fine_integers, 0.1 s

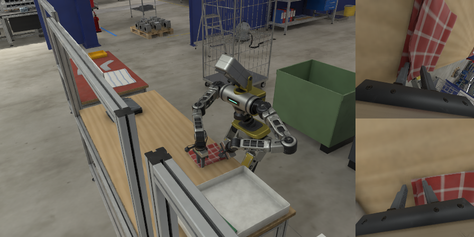R 492 125 824, 0 0 -100, -10 -99 0, 40. L 330 141 835, -7 -64 -77, -8 -76 64, 30. Base. Camera 1315 1222 1977, -45 -73 -51, -83 55 -6
49210,12468,82428,31346,-1614,-46,3958,32984,14055,83451,24434,-1327,-457,2964,0,0,0

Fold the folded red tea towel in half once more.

49210,12667,82528,31350,-1580,-35,3958,32985,14557,83550,24410,-1331,-466,2964,0,-4,4
